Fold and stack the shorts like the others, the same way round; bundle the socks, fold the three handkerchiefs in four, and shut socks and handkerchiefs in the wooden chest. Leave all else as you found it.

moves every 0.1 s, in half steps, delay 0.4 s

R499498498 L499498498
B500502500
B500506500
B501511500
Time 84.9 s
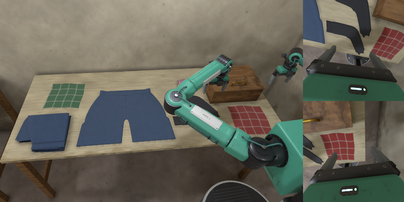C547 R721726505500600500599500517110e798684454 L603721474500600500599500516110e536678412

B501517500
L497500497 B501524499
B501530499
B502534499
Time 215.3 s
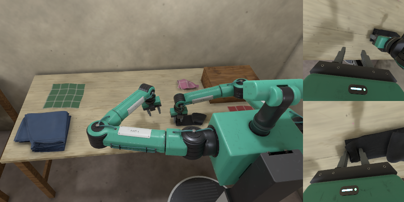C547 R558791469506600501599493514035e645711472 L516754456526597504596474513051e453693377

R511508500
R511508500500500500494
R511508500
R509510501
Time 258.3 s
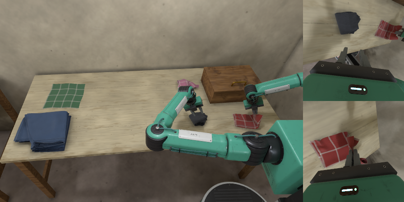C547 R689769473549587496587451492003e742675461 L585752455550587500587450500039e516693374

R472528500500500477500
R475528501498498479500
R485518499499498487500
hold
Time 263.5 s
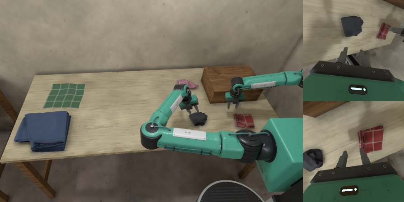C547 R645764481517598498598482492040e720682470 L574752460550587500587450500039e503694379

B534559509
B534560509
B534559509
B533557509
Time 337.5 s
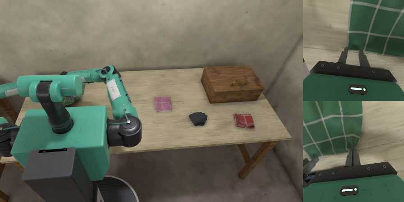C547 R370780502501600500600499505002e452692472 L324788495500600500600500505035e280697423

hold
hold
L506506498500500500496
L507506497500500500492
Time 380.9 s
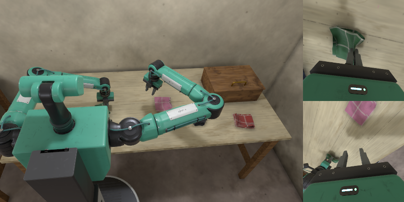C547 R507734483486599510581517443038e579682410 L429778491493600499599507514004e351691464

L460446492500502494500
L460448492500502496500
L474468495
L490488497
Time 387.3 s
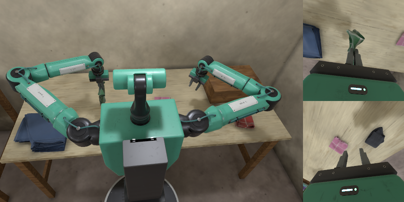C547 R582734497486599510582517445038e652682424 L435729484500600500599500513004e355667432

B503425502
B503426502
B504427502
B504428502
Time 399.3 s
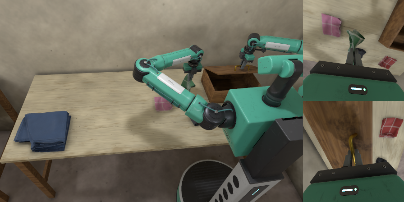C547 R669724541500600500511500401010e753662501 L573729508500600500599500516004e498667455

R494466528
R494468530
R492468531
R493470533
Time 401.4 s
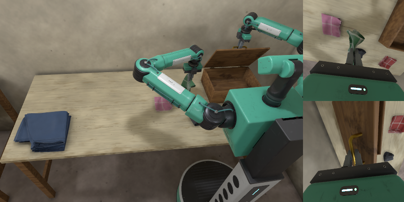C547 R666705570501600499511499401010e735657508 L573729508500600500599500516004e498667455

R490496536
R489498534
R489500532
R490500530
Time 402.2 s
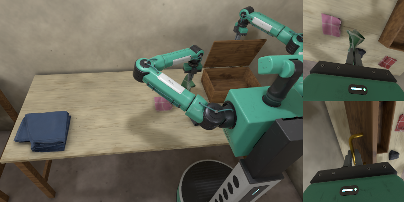C547 R664703586501600499511499401010e720658512 L573729508500600500599500516004e498667455

hold
R492502495
R483502494 B500498499
R474502493501496502500 B501495497
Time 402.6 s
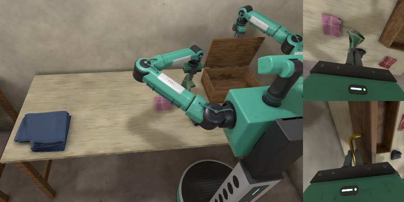C547 R663703590501600500511500401010e715659513 L573729508500600500599500516004e498667455

R467500491501494502500 B501493495
R462500491 B502491494
R454500492500496500500 B502489493
R449500490500494500500 B502487492
R444500489501494502500 B502486491
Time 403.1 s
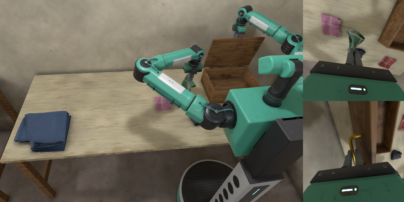C547 R663703590500600500512500401010e715659513 L575729509500600500599500516004e500667456

R441500486501494502500 B503485490
R439500487500494500500 B503485490
R440500489500494500500 B502485490
R442500488500494500500 B502485490
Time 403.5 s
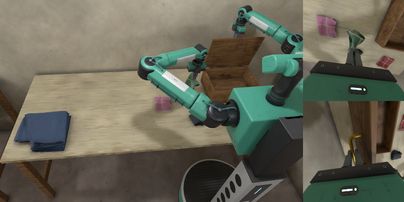C547 R662703590501600500512500401010e716659514 L581729512500600500599500514004e505667460

R444500487500494500500 B502486490
R449500490500494500500 B503487491
R456500491 B502488493
R462500491501496502500 B502490494
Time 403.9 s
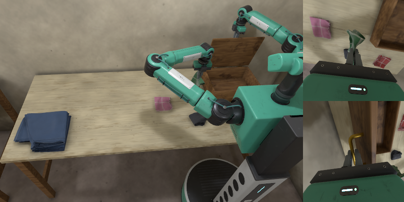C547 R662703590500600500512500401010e716660514 L592729516500600500599500510004e516667467

R471500492 B501492495
R478500493500496500500 B501494496
R487500494
R496500495
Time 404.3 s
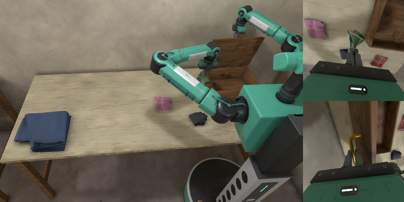C547 R662703590500600500512500401010e716660514 L600729519500600500600500508004e521666471

hold
hold
hold
R501494497500500500500
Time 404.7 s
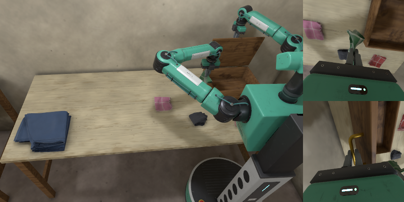C547 R662703590500600500512500401010e715661514 L604729520500600500600500507004e524667473

hold
R500494496
hold
hold
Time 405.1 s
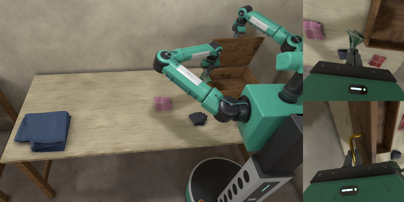C547 R662703590500600500512500401010e715661514 L604729520500600500600500507004e524667473

hold
hold
L528498513
L555498531500498500500
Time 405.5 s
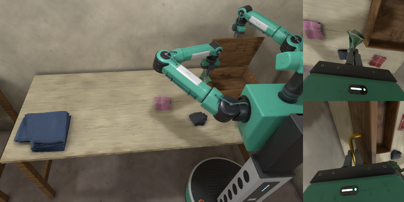C547 R662703590500600499511499401010e715661514 L604729520500600500600500507004e524667473

L566500537
L565500535502498499500
L562500532502496499500e557496549
L560500528e558494544
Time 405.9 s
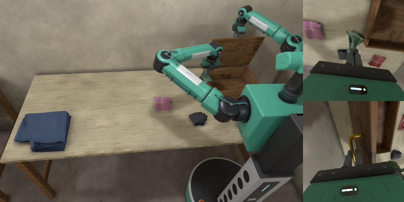C547 R662703590500600500511500401010e715661514 L605729521500600500600500507004e526666475

L558500527500498500500e556494541
L556500524
L555500520501498497500
L551502517501496497500
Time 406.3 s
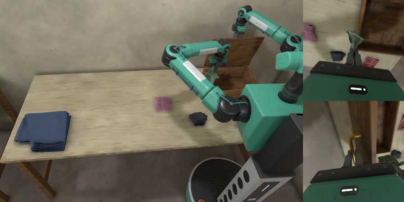C547 R662703590500600499511499401010e715661514 L621729530500600500600500510004e541664489

L551502515
L551504510500498500500
L550512509
L550524507
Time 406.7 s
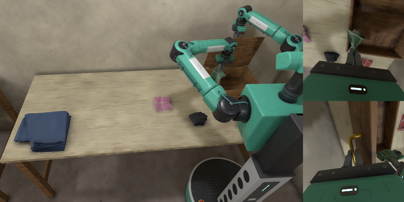C547 R662703590500600499511499401010e715661514 L631730535500600500599500511004e549664494

L550540507
L549556505
L546564504e545534523
L542566503e546530521
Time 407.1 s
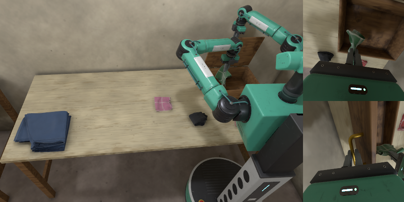C547 R662703590500600499511499401010e715661514 L642731539500600499599500513004e559665500

L533558502e536532516
L524550501
L515540499
L508532499
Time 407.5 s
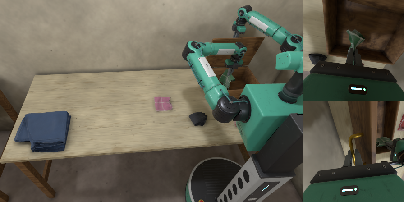C547 R662703590500600499511499401010e715661514 L653745541500600499599500513004e572672506

L504524499
L503522497
L506520498
L508518499
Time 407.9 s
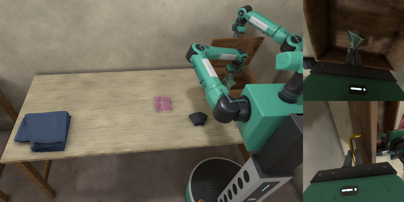C547 R662703590500600499511499401010e715661514 L658755542500600500599500513004e576678508

L510516498
L515516499501500502500
L519514499
L523512500501500504500
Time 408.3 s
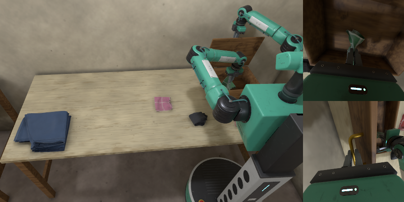C547 R662703590500600499511499401010e715661514 L659760542500600500599500513004e577680508

L528512500
L528514500499500503500
L530516499499500503500
L532516500501500504500
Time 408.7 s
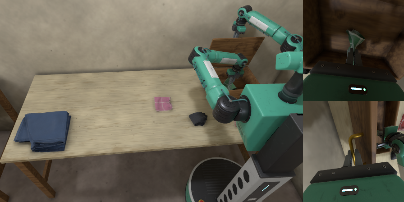C547 R662703590500600499512499401010e715661514 L662764542499600500599501513004e580682510

L535516502501500504500
L537516501
L535518502499500503500
L533520502500500504500
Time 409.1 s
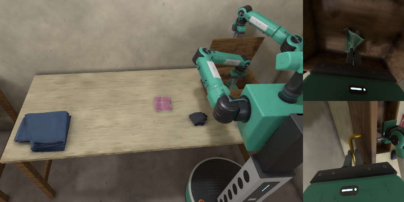C547 R662703590500600499511499401010e715661514 L669768543496600499599504512004e590686511

L532520500
L532520500501500502500
L530524501501500502500
L528526500501500502500
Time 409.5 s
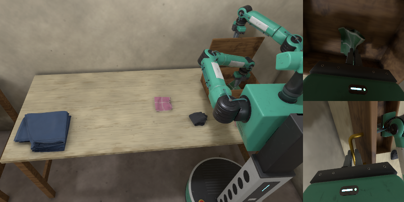C547 R662703590500600500511499401010e715661514 L676772544493600499599507512004e600689512

L526526501501500502500
L523524500501500502500
L515514499501500502500
hold
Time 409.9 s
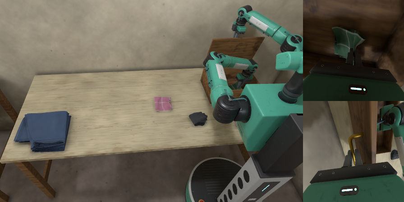C547 R662703590500600499511499401010e715661514 L683778545491600499599509512004e608694511

hold
hold
L501502497
L504506499499500498500
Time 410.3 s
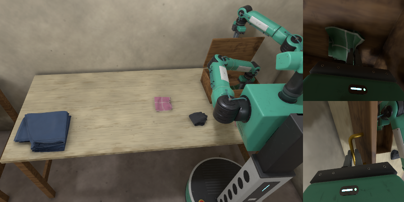C547 R662703590500600499512499401010e715661514 L687782545490599499599510512004e613696511

L506508498
L507504497501500497510
L507500497501500497506
L508498499500500496514
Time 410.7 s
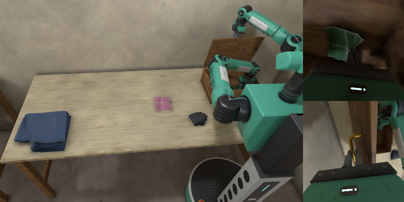C547 R662703590500600500512499401010e715661514 L687783545490599499599510512004e613697510

L510498498
L510498498501500497520
L510498498500500496500
L508498499500500496511
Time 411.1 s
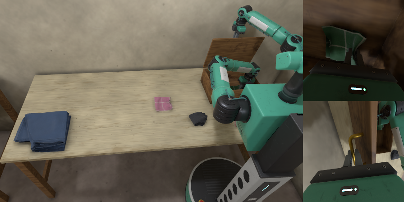C547 R662703590500600500512499401010e715661514 L689784545491600499599509512010e614698510

L506496498501500497500
L506496498501500497500
L504488499501500497500
L499478498
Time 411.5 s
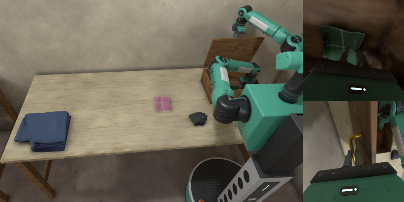C547 R662703590500600500512500401010e715661514 L691784546495600499599505512041e615699510

L497464497
L497458497
L499472498
L499490498
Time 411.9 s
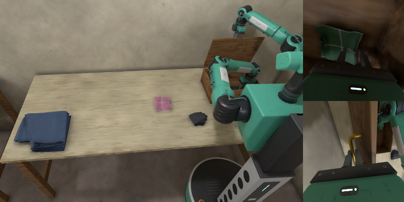C547 R662703590500600500512499401010e715661514 L692783546496600500599504512042e614698510

hold
hold
L499470498500500500503
L499442496500500500504
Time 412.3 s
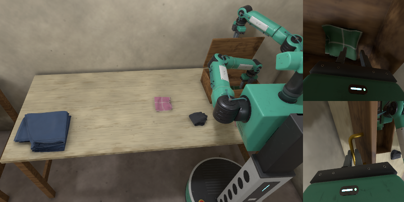C547 R662703590500600500512500401010e715661514 L692777546497600500599503512042e613694511

L496432495
L496436495e494462500
L498442494
L497446493
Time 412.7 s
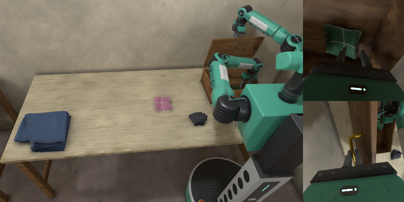C547 R662703590500600499512499401010e715661514 L692771546497600500599503512046e612691511

L495452491500500500503
L494456490
L495458482500502500500
L497462471501504502500
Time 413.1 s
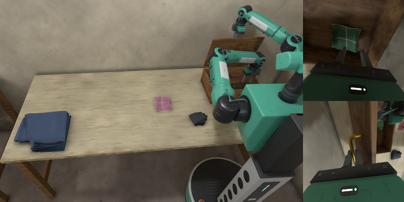C547 R662703590500600500512500401010e715661514 L691760545497600500599503512046e610684511

L496464456501504502500
L496468444499504503500
L496474439499504503500
L497482437499506503500
